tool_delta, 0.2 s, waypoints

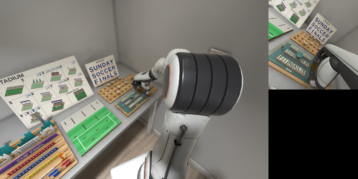R 43 595 582, 0 100 -1, -72 1 70, 15, tips 24 41 155, 26 91 157, 9 63 99, -14 58 89, -30 58 79. Camera 637, 0 70 72, 100 0 0

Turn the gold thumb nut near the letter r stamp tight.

R500500500500500500501t490500500i510500500m500500500r500500500l500500500
